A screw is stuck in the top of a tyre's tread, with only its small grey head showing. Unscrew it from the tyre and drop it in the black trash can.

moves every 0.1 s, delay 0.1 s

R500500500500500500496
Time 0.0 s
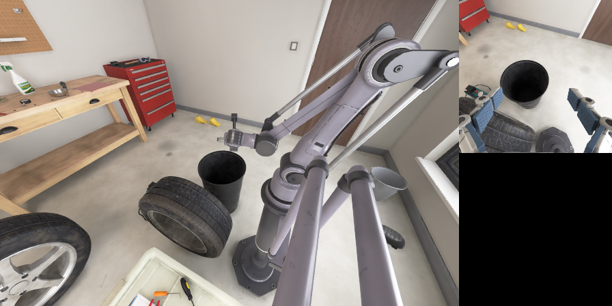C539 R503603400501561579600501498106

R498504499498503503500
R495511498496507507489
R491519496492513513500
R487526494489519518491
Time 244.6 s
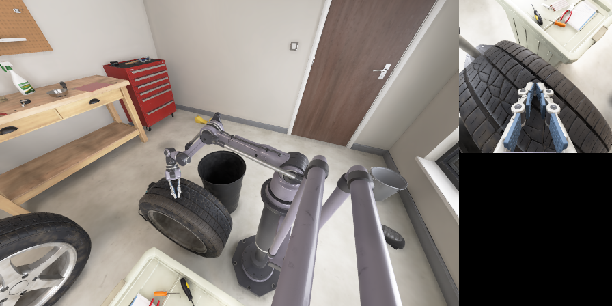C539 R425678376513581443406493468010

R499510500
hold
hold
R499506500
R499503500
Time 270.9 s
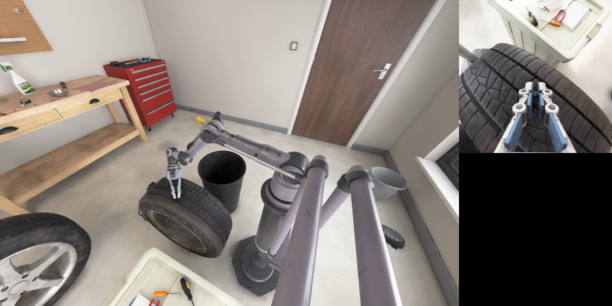C539 R425678376510580441404492473008

R499511500502499501500
hold
hold
R499511500502502501500
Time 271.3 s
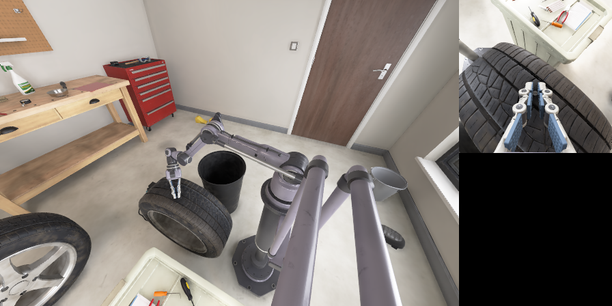C539 R425678376511580441405492471008

R499511500502504501500
R499511500502506501500
R499511500501506501500
R499511500501506501500
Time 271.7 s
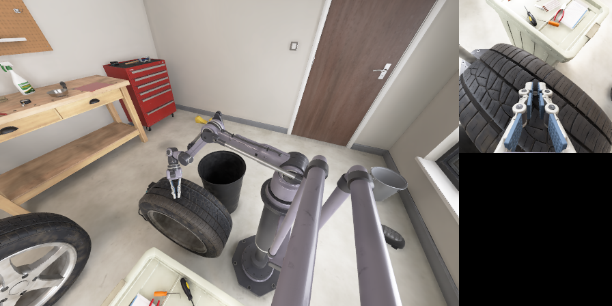C539 R425678376508580441403492477008

R499511500502506500500
R499511500502506500500
R499511500502506501500
hold
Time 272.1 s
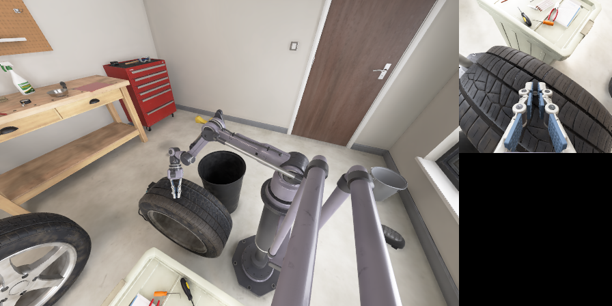C539 R425678376503580440402492484008

hold
R499511500502499500500
R499511500502497500500
R499511500502497500500
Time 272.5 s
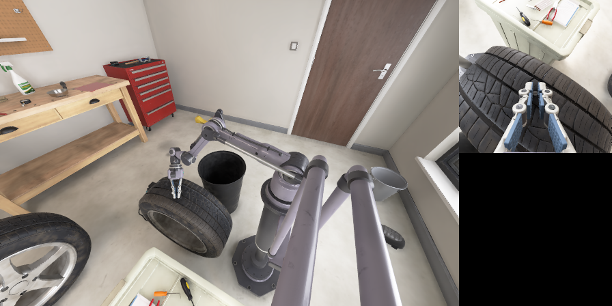C539 R425678376503580440402491484008

R499511500502496500500
R499511500503496500500
R499511499503496500500
hold
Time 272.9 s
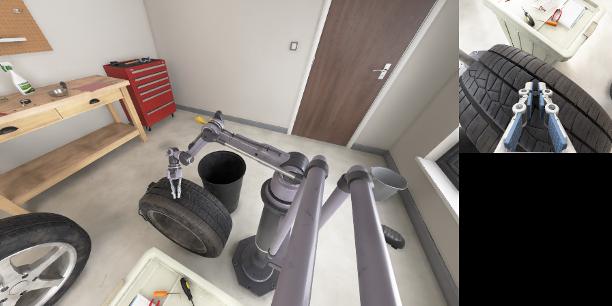C539 R425678376507580441403492478008

hold
R499511500502497500500
R499511500502495500500
R499511499503495501500
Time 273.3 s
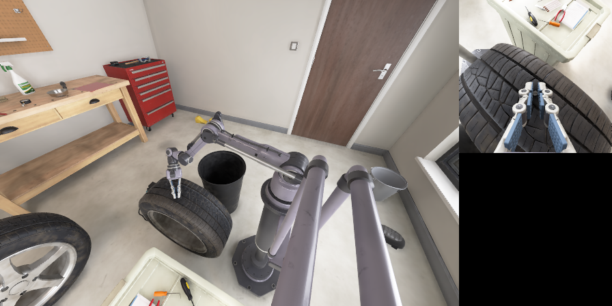C539 R425678376510580441404493474008

R499511499504495501500
R499511500503496501500
hold
hold
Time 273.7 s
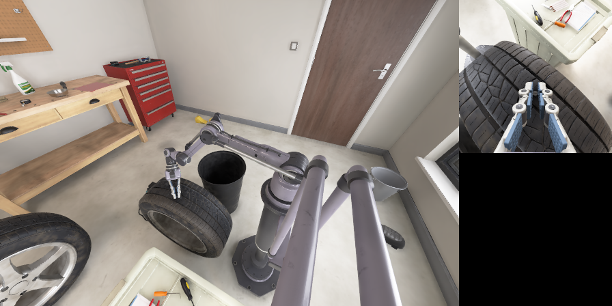C539 R425678376513581443406493468008

R500507500502501501503
R500504500503501501500
R500501500502502500500
R500498501500504500500
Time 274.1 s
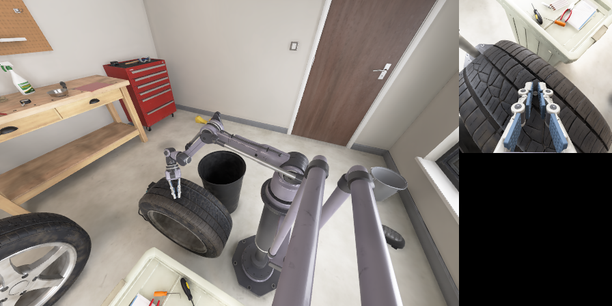C539 R425678376512582444405493468011

R500497501499507500500
R500498500498509501500
R500499500499507501500
hold
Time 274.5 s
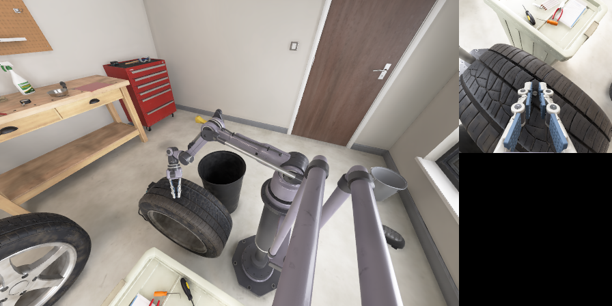C539 R425677376506581442403492479011

hold
R500500500500500500497
hold
R500501500
hold
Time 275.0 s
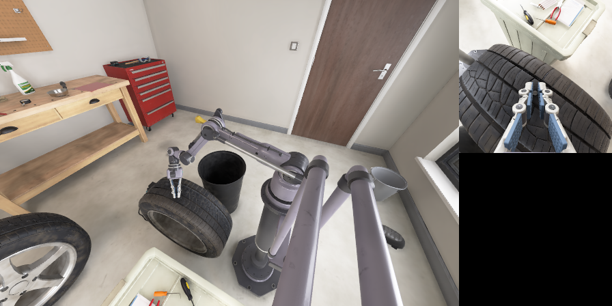C539 R425677376505581442402492480007

hold
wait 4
R500501501
R500502500
R500502500
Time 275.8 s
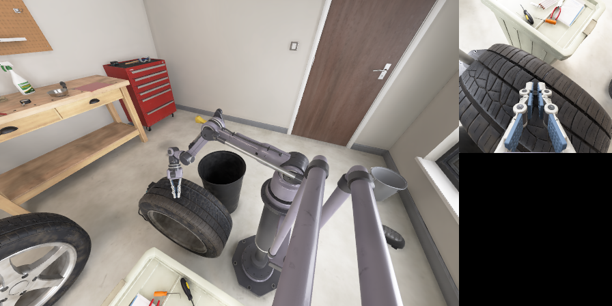C539 R425678376505581442402492480007

R500503500
R500504500
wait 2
R500505500
R500506500
R500508499
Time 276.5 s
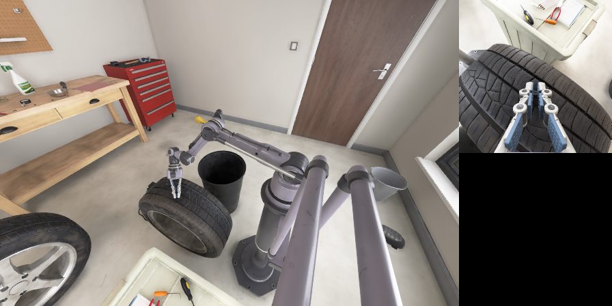C539 R425678376505581441402491480007

R499509499501500500495
R499510499
R499511499501500500500
hold
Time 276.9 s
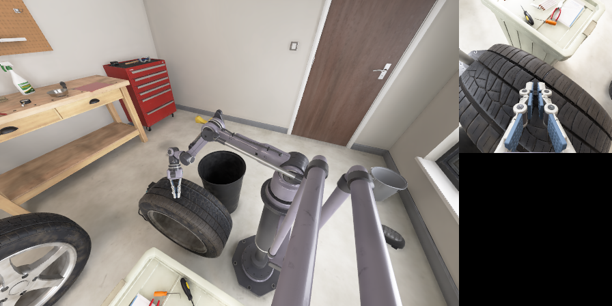C539 R425678376506580441403492479005

hold
hold
hold
R499510499502498500500
R499510499502495500500
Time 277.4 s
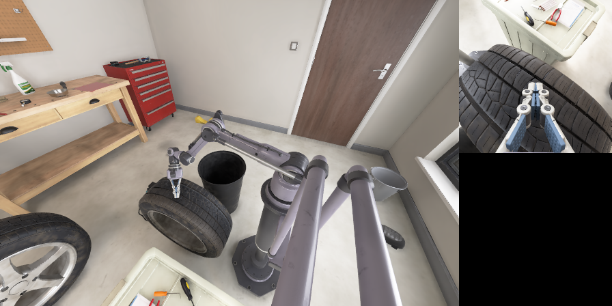C539 R425678376506580440403492479000

R499510499502494500500
R499510499503494501500
R499511499504494501500
R499511499503495501500
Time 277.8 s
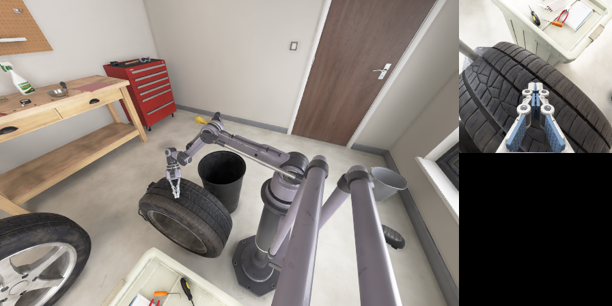C539 R425678376512581443405492470000

R500510499502497501500
hold
hold
R499511499503497500500
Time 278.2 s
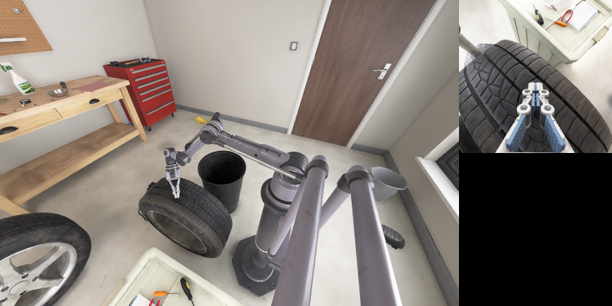C539 R425678376513582444406492467000

R499510499504494500500
R500511499504493501500
R500511499503493502500
R500511499503496501500
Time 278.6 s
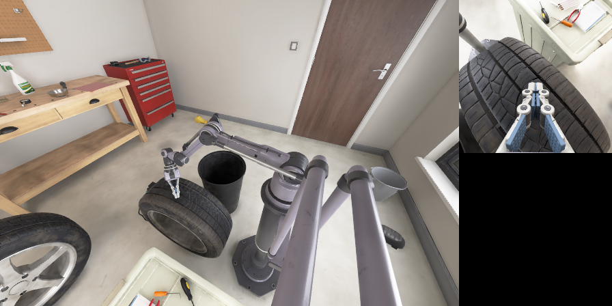C539 R425678376518583448409493459000

hold
hold
R500511499502497501500
R500511499503494501500
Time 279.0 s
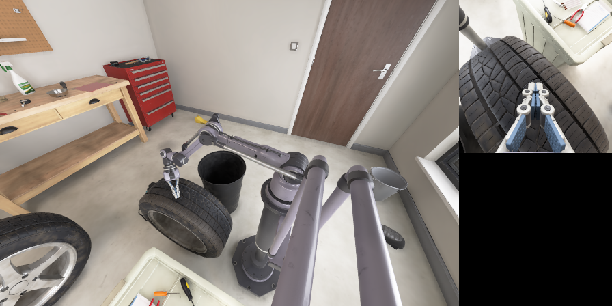C539 R425678376519584449410494456000

R500511499503493501500
R500511499503493501500
hold
hold
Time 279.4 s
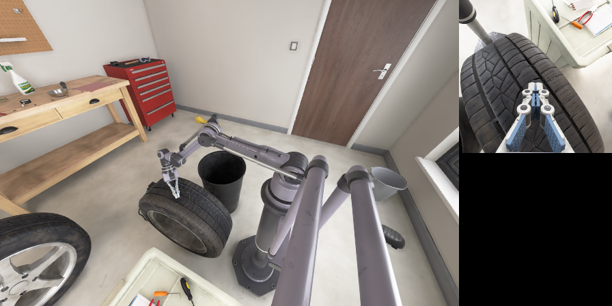C539 R425678376523585453415494448000

R500511499502497501500
R500511499503494502500
R500511499503493502500
R500511499503493501500
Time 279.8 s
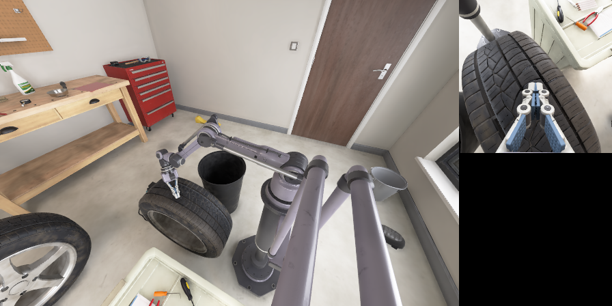C539 R425678376525586456418494443000

hold
hold
R500511500502497501500
R500511500502494501500
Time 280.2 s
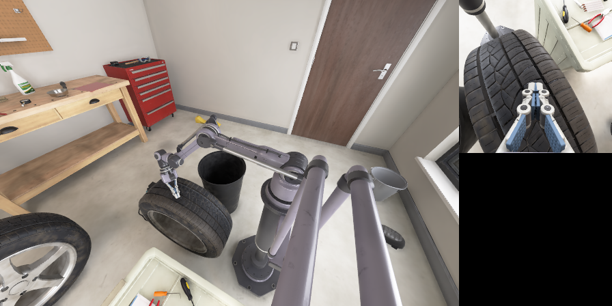C539 R425678376527587458421495439000

R500511500503493501500
R500511500503493502500
hold
hold
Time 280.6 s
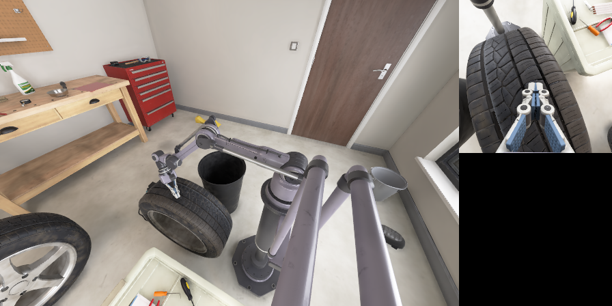C539 R425678376530588463427496431000

R500507500
R500503500
R500501500501501501500
R500499500500504500510
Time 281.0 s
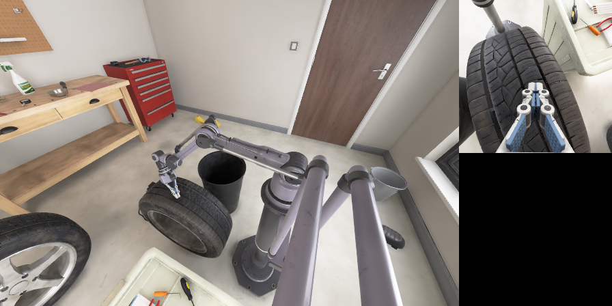C539 R426678375529588464427496431000

R500497500498510500508
R500497500496514500500
R501498501495516500500
R501499500495516500500
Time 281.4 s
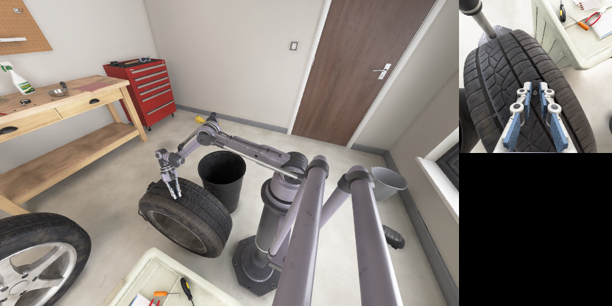C539 R426677375524587458419494441014

R500500500495516501500
R500500500495516501500
R500500501495516501500
R500500501496516501500
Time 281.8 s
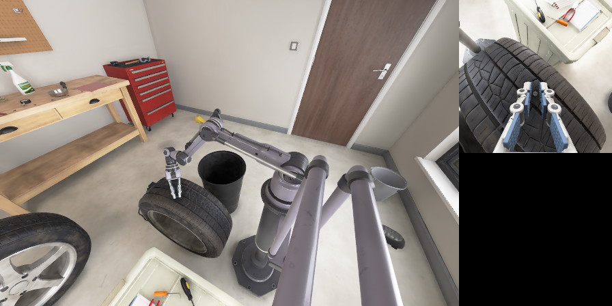C539 R426677376510583446406490467014

R501500500496516501500
R500500500495516501500
R500500500495516501500
R501500500496516502500
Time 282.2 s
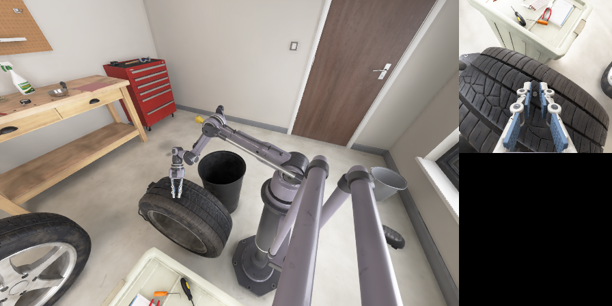C539 R426677376495579439401487492014

R501501500496516502500
R500502501496515502500
R500501500497509501500
R500500500
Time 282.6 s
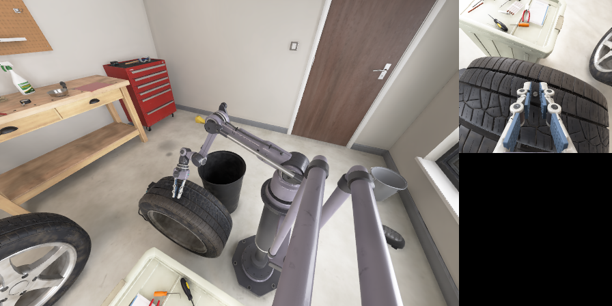C539 R426677376480576438402485513014

hold
hold
R500502500
hold
R500501500
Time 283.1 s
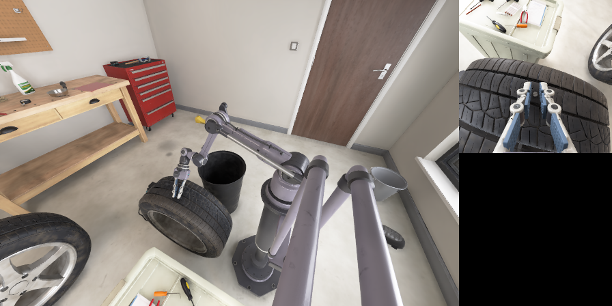C539 R426677376478575438402485516014

R500501500
hold
hold
hold
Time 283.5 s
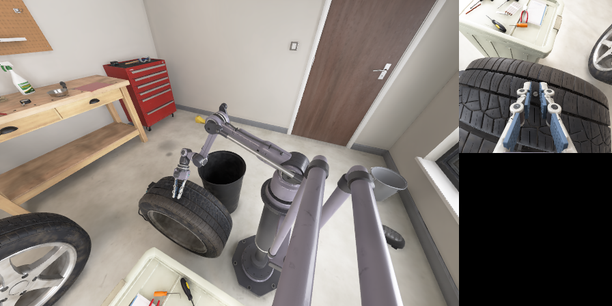C539 R426678376478575438402485516014

R500500501
R500501501
R500502500
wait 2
R499504500
R499505499
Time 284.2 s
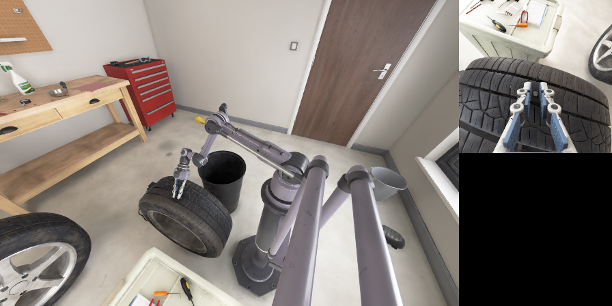C539 R426678376478575437402485516014

R499507499
R499509499
R498509499
R498510499
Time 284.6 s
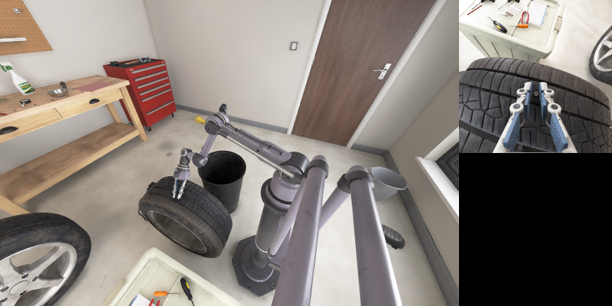C539 R426678376479574437402485515014

hold
hold
R498510499502501501493
R498510499502501501493
R497510499502500501493
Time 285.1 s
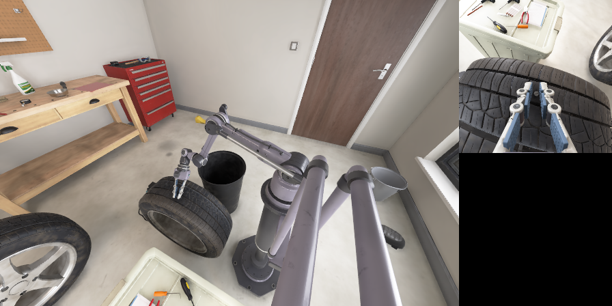C539 R426678376479574436402485516013

R498510499502500500491
hold
hold
hold
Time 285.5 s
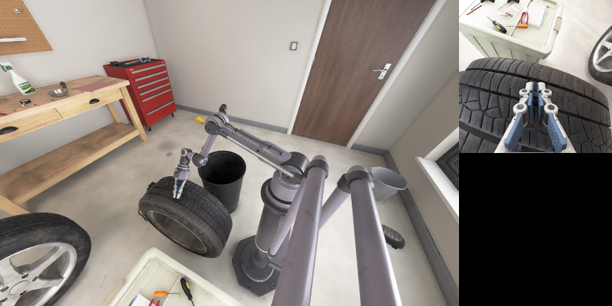C539 R426678376478574437402484515006

hold
R499510499502499500500
R499510500502497500500
R499510500502495499500
R499510500502495499500
hold
